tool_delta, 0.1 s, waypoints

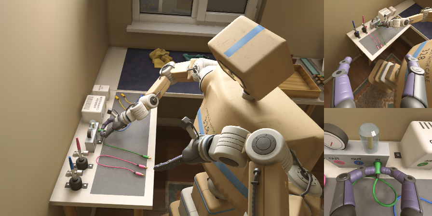R -245 913 930, -79 61 3, 3 0 100, 7, tips 0 -13 130, 0 11 132. L 73 557 501, -41 71 57, 69 -18 71, 126, tips 0 75 146, 0 -74 147. Base. Camera 945, 4 63 78, 100 -6 0

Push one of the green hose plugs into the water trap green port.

R498500498501501499499t500498500i500502500 L500500499500500500500 B500500500
